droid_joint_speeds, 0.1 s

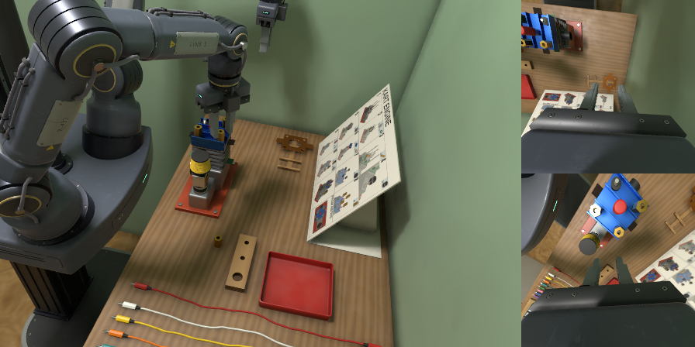R joints -35 38 18 87 -25 74 107, 374 88 1069, 0 0 -100, 71 71 0, 28. L joints -3 8 -15 82 -18 86 -12, 416 380 1158, 0 0 -100, 0 100 0, 36. Torso joints 538. Base. Camera 543 -636 1623, -7 73 -68, 98 18 10

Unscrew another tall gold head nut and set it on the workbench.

[-0.33, 0.30, -0.15, -0.26, 0.06, -0.01, 0.74, 0.74, 0.00, 0.00, 0.00, 0.00, 0.00, 0.00, 0.00, 0.67, 0.000, 0.000, 0.000, 0.00]
